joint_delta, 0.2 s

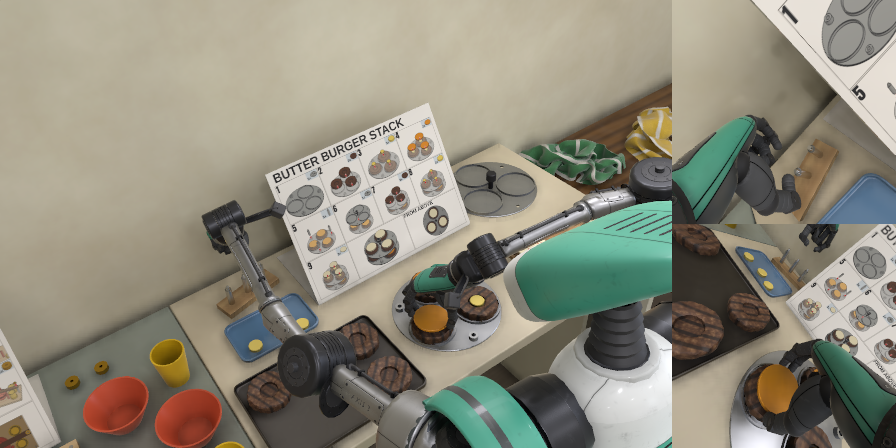R joints 102 34 -96 120 56 -66 65, 456 25 41, 0 0 -100, 87 49 0, 65, tips 15 7 124, 24 87 125, 6 87 125, -10 41 61, -22 40 56. L joints 87 21 -30 37 43 -72 -11, 753 299 106, -1 0 -100, -98 18 1, 22, tips 17 -21 106, 16 -73 108, 6 -43 74, -10 -40 66, -21 -39 60. Torso joints 205. Base. Camera -290 501 1038, 71 -29 -64, -46 -88 -11

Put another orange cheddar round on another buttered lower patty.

R498502498502497501501501t500499500i500501500m500501500r500500501l500500500 L499500500501500500500501t500500500i500500500m500500500r500500500l500500500 B500500500
